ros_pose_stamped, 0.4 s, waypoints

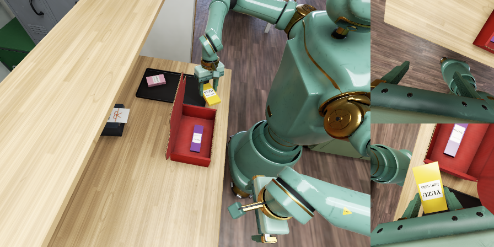R 456 -30 107, -7 18 -98, 91 42 1, 55. L 365 456 192, 0 0 -100, 0 -100 0, 110. Base. Camera 561 532 731, -2 -53 -85, -100 -3 4
right_pose: {position: {x: 0.4561, y: -0.0298, z: 0.1070}, orientation: {x: -0.537, y: -0.838, z: -0.057, w: 0.081}}
right_gripper: {position: 0.0551}
left_pose: {position: {x: 0.3649, y: 0.4555, z: 0.1920}, orientation: {x: -1.000, y: 0.000, z: 0.001, w: 0.000}}
left_gripper: {position: 0.1100}
base: {forward: 0.0000, left: 0.0000, turn_left: 0.000}

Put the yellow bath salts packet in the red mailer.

right_pose: {position: {x: 0.4857, y: 0.1167, z: 0.1123}, orientation: {x: -0.729, y: -0.676, z: -0.079, w: 0.072}}
right_gripper: {position: 0.0451}
left_pose: {position: {x: 0.3650, y: 0.4556, z: 0.1919}, orientation: {x: -1.000, y: 0.000, z: 0.000, w: 0.000}}
base: {forward: 0.0001, left: 0.0001, turn_left: 0.000}
